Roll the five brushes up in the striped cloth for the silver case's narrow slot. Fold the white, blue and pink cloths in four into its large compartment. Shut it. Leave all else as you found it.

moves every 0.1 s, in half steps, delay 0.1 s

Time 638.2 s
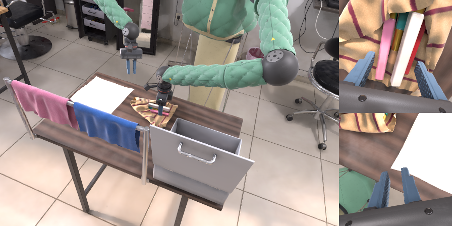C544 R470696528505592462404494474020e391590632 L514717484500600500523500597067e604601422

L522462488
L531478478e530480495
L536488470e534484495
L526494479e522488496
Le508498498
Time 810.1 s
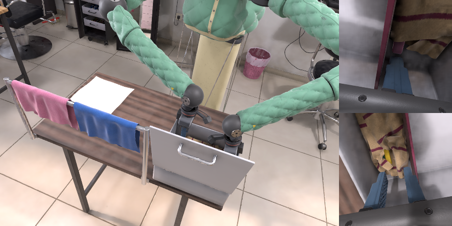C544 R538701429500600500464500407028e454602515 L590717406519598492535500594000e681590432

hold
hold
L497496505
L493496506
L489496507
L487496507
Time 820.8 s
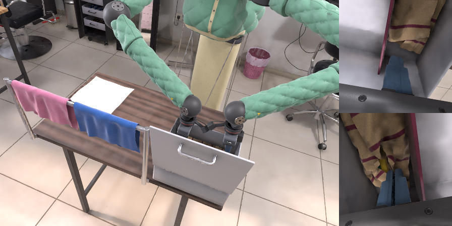C544 R539713429500600500464500407002e457610514 L583702409510599496535500594000e686585435

R502482514505500497500
R502486516505500497500
R503490518508500498500
R503492518508500498500
R503494518507500496500
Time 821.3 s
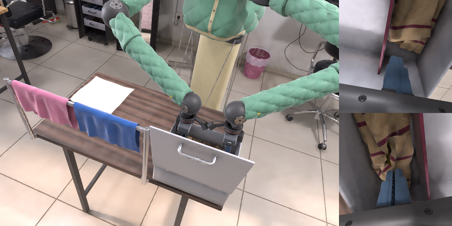C544 R539710432502600505464505407002e456609515 L583702409510599496535500594000e686585435

R503496518507500496500
R503496518508500498500e511508495
R500498516508500498500e515508492
R502500514507500496500
R501504512507500496500
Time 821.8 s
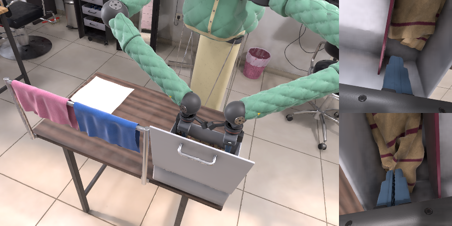C544 R540710435504599511465512407002e455609516 L583702409510599496535500594000e687585435

R503506512508500498500
R503508512
R501508510
R500508506500500500507
R500506506
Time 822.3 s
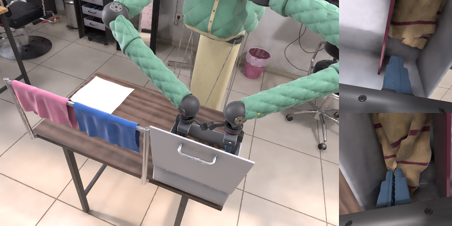C544 R540712438506599516465517408002e456612516 L583702409510599496535500593000e686585435

R500504506
hold
hold
hold
hold
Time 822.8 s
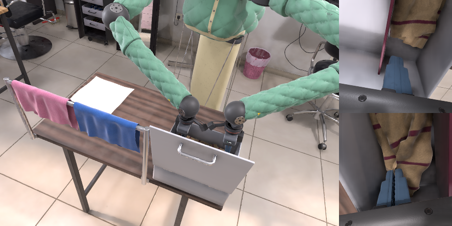C544 R540714438506599516465517408002e456613516 L583702409510599496535500593000e686585435

hold
hold
hold
hold
hold
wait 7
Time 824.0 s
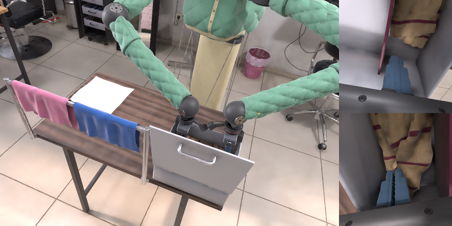C544 R540714438506599516465517408002e456613516 L583702409510599496535500594000e686585435

hold
hold
hold
hold
hold
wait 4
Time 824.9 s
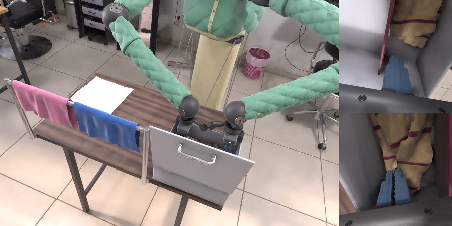C544 R540714438506599516465517408002e456613516 L583702409510599496535500594000e686585435

hold
hold
hold
hold
hold
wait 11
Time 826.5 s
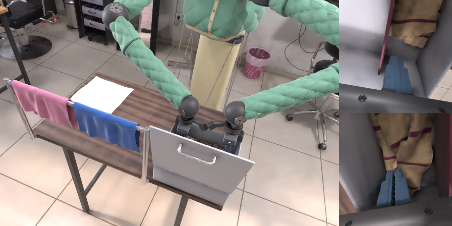C544 R540714438506599516465517408002e456613516 L583702409510599496535500594000e686585435

hold
R500496502500498500510
R498496499
R498496499500500500500
R498496499
hold
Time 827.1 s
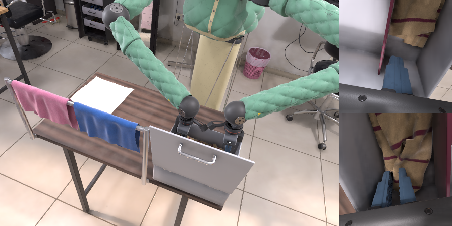C544 R540714437506599516465517408012e456613516 L583702409510599496535500593000e686585435

R498496500
hold
hold
hold
hold
hold
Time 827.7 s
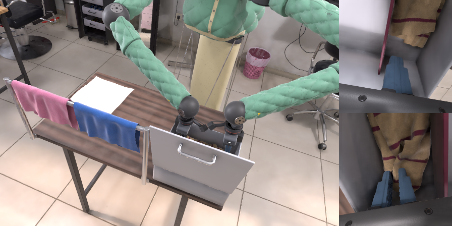C544 R540713437506599516465517408012e456613516 L583702409510599496535500593000e686585435

hold
R500486502 L499492504500498502530
R500474500 L497484505
R497462497 L496478507501498504500
R495456495e504482493 L494474510501496504500
R490454492494504500500e495476497 L494472510501496504500
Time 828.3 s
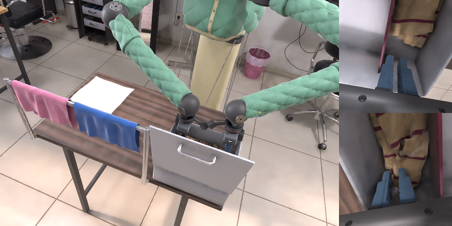C544 R540710436506599516465517408012e456610516 L583700410509600497535500594008e688585435

R483452492488508501500 L494470508501496504500
R476454494486510502500 L492470510501496506500
R474454496488510501500 L492472510501496506500
R477452500488512501500 L494472510501496506500
R485454506490512501500 L494472510501496504500
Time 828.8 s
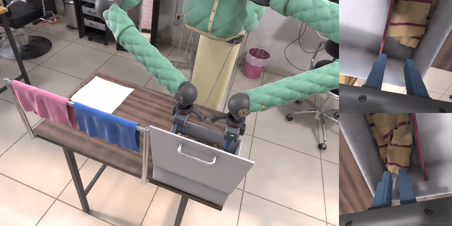C544 R535698434506600507459509409012e449602518 L581693412504600499531500595030e691583437

R487456505492512500500 L494474510501496504500
R493462506494510500500e491484504 L494478508501496504500
R495468505494508500500e493486504 L496482507
R497476505496506499500 L497486505500498502500
R499486504
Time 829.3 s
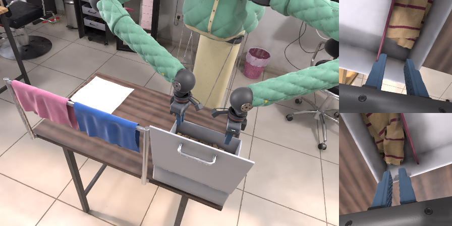C544 R532688434506600498450502413012e443595522 L580687413501600499528500596030e693583439

hold
hold
hold
R502498501500508500520 L501496504
R506498500500514500500 L501496504500500502500
R512498497500520502500 L501498504500502502500
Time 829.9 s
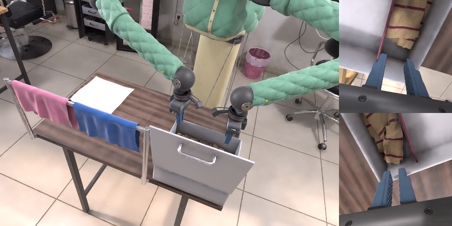C544 R532686434507600498447501415012e442595522 L580687413500600500527500596030e694582439

R516500496502526501500 L501500504500502502500
R517502496502532501500 L500500502501502504500
R517504496502538501500e528512480 L500500502501502504500
R517504496504538501500e530512480 L501500504501502504500
R517504494504538499500e529518482 L501500504501502504500
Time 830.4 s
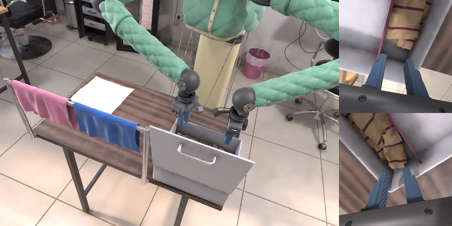C544 R536688433505600498427502432032e446596519 L580687413497600501529500596030e695583440

R517506494502540500500e529518482 L503500503501502504500
R517508496502540501500 L503500503501504504500
R517508496504540501500 L501500504
R516508496504540501500 L501500504501502504500
R516510496502540501500 L501500504501502504500
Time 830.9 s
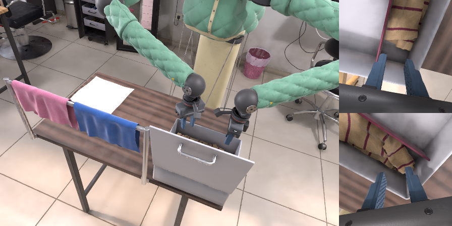C544 R540690431504600500409504458032e451599516 L580688413494600502531500595030e697583441

R516510496503538503500 L500500502501502504500
R516512496503538503500 L499500502501502504500
R514514497502538501500e531518484 L501500504501504504500
R512516497502540501500 L501500504501504504500
R512516497502538501500 L501498504501502504500
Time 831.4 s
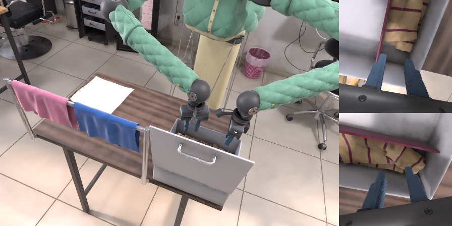C544 R545694429502600502400503497032e456602513 L581689414490599503533500594030e698584442

R512514499502532501500 L501498504
R510512498502530501500 L501500504500502502500
R506510499502526501500 L501500504500502502500
R506510500500520502500 L500498502500502502500
R504508501500516500500
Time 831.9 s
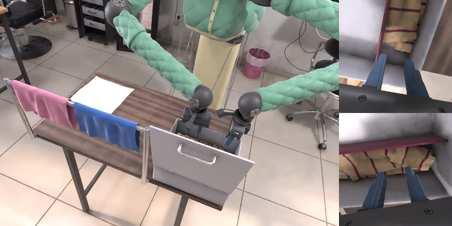C544 R547698427502600504404501527032e460606512 L581690414488599504535500594030e699584442

R504504501500512500500 L501498504500500502500
R500500502 L501498504
Re516502492
hold
hold
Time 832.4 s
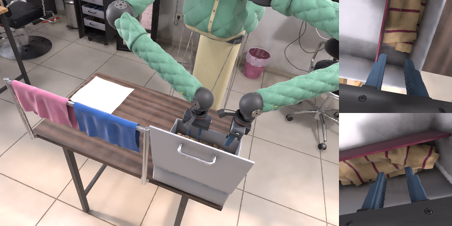C544 R548700427502600505406500535032e462607512 L581690414487599505535500594030e700584443

R499510502
R499520502
R499530502
R497532503
R497534505
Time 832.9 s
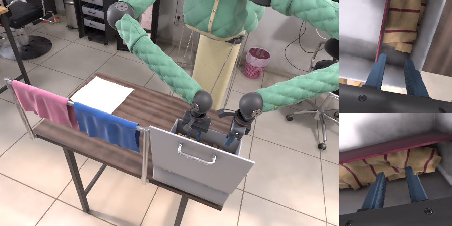C544 R548703427502600505406500535032e462610512 L581690414487599505535500594030e700584443

R497534505
R497528503e521522495
R497518503
R499506502
hold
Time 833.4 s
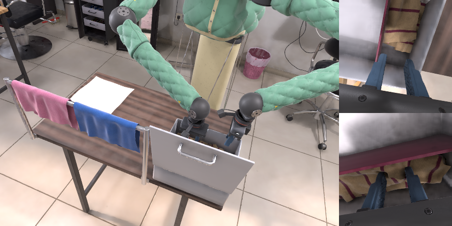C544 R547713427502600505406500535032e464614512 L581690414487599505535500594030e700584443

hold
hold
hold
hold
hold
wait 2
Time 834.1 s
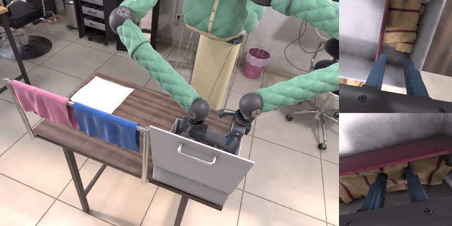C544 R547713427502600505406500535032e464614512 L581690414487599505535500594030e700584443

hold
hold
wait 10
R500498502500500500497
R500498502500500500496
R500496502500500500509
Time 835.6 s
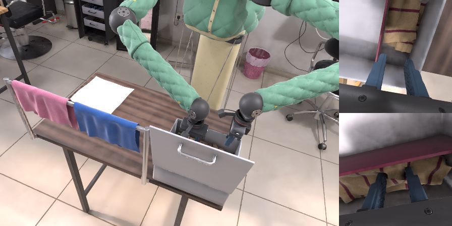C544 R547713427502600505406500535032e464614512 L581690414487599505535500594030e700584443

R499496502500500500497
hold
R499498504500500500497
R501496504500500500497
hold
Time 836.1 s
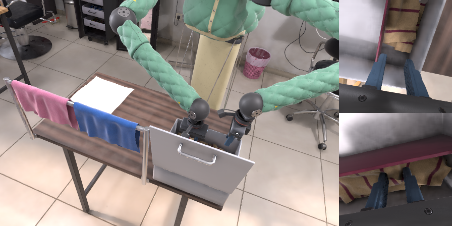C544 R547713427502600505406500535025e464615512 L581690414487599505535500594030e700584443

hold
R499496502498500500497
hold
R499498502500500500497
hold
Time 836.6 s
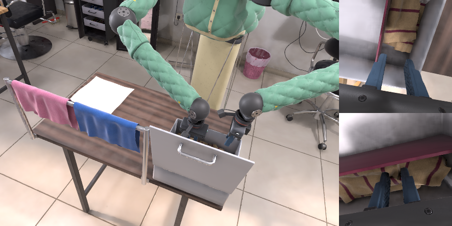C544 R547713427502600504406500535019e464614512 L581690414487599505535500594030e700584443

R500496502500500500497
hold
R500496502500500500497
hold
R499498504500500500497
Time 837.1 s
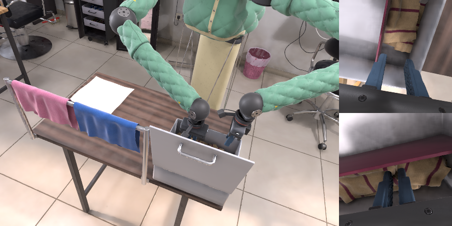C544 R547713427502600505406500535010e464615512 L581690414487599505535500594030e700584443

hold
R500496502500502500497
R500496502
hold
hold
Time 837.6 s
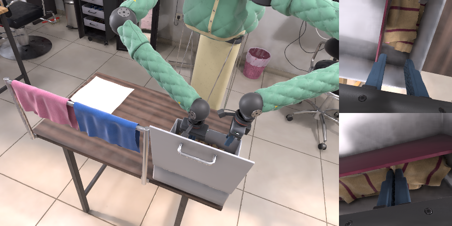C544 R547713427502600505407500536002e464615512 L581690414487599505535500594030e700584443

hold
R499496502498498500509
hold
R500496502500500500500
hold
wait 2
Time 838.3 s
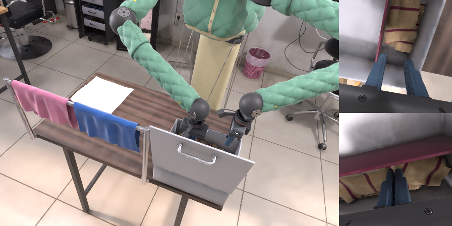C544 R547713427502600505406500535002e464615512 L581690414487599505535500594030e700584443

hold
hold
hold
hold
hold
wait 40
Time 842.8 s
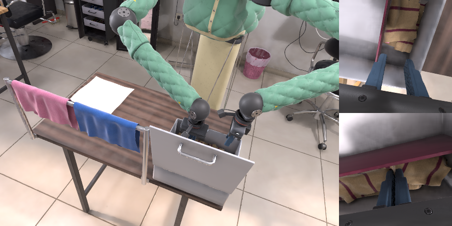C544 R547713427502600505406500535002e464615512 L581690414487599505535500594030e700584443

hold
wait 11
R499490502505500497500
R498482500513500495500
R498476499519500493500
R499476496523500492500
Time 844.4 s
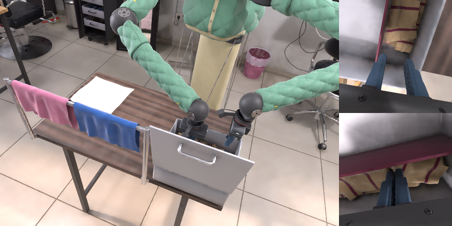C544 R547712427504599509407500536002e465615512 L581690414487599505535500594030e700584443

R497474495524500490500
R497476495524500490500
R494478493522500490500e546510480
R496482493521500493500
R496486493517500494500
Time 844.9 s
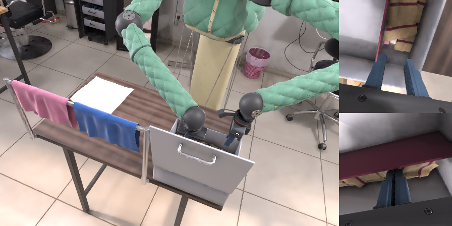C544 R546706424513594532407501536002e471617509 L581690414487599505535500594030e700584443

R497490495511500495500
R498494499506500499500
hold
hold
hold
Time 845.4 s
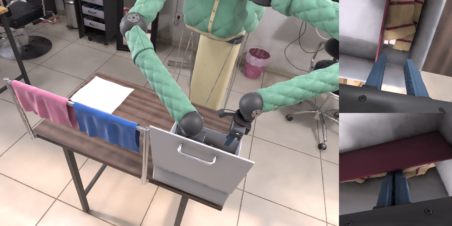C544 R545705423515591539407500536002e476618507 L581690414487599505535500594030e700584443

hold
R500496502
hold
R499496502
hold
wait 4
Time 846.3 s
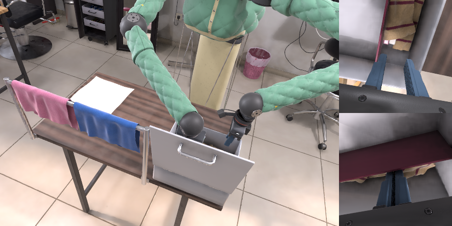C544 R545705423515591539407500536002e476618507 L581690414487599505535500594030e700584443

hold
hold
hold
hold
hold
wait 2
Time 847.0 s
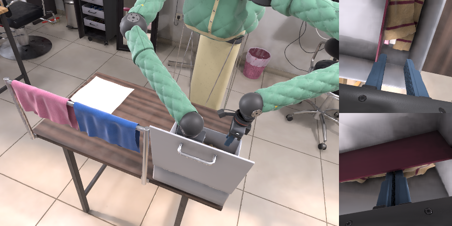C544 R545705423515591539407500536002e476618507 L581690414487599505535500594030e700584443

hold
hold
hold
hold
hold
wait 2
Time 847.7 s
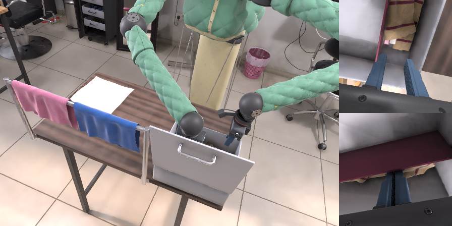C544 R545705423515591539407500536002e476618507 L581690414487599505535500594030e700584443

hold
hold
hold
hold
hold
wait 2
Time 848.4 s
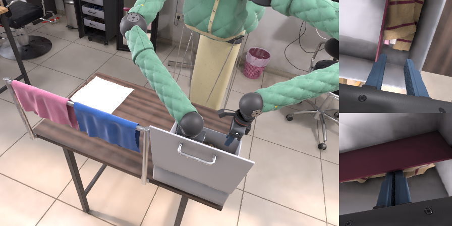C544 R545705423515591539407500536002e476618507 L581690414487599505535500594030e700584443

hold
hold
hold
hold
hold
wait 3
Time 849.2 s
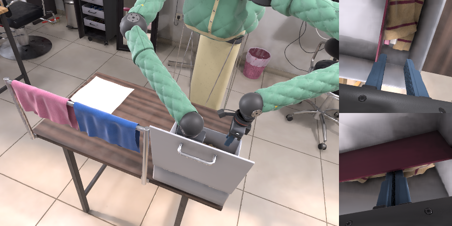C544 R545705423515591539407500536002e476618507 L581690414487599505535500594030e700584443

hold
hold
hold
hold
hold
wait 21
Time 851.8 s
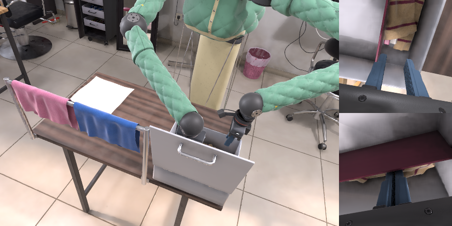C544 R545705423515591539407500536002e476618507 L581690414487599505535500594030e700584443

hold
hold
hold
hold
hold
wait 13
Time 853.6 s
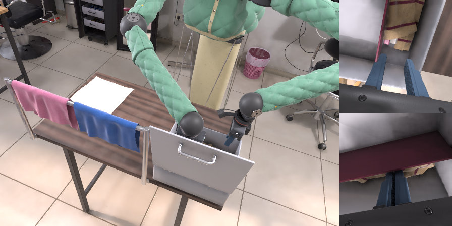C544 R545705423515591539407500536002e476618507 L581690414487599505535500594030e700584443

hold
hold
hold
hold
hold
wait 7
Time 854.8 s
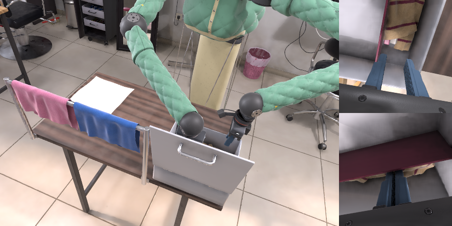C544 R545705423515591539407500536002e476618507 L581690414487599505535500594030e700584443

hold
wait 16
L499496504502496500497
L499496504502490500497
L499496504504486499500
L501498504504484499500
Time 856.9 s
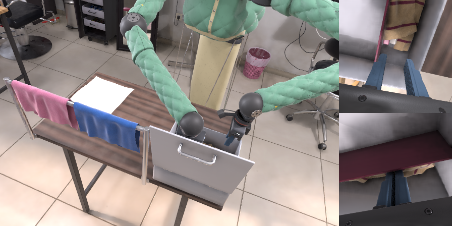C544 R545705423515591539407500536002e476618507 L581690414487599505532499595027e700584443

L499498504504480499500
L500498506506476499500e487496491
L500498506508472498500
L500498506508470498500
L498498507508470498500
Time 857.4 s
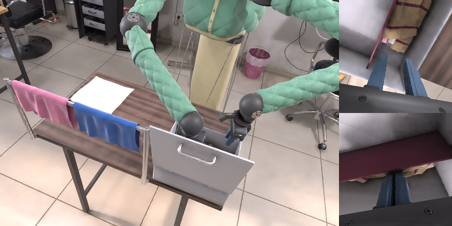C544 R545705423515591539407500536002e476618507 L581691414487599508513494599027e699584442

L498498507508470498500
L497500505508468498500
L497500505506468499500
L498500507506470499500
L498500507508470498500
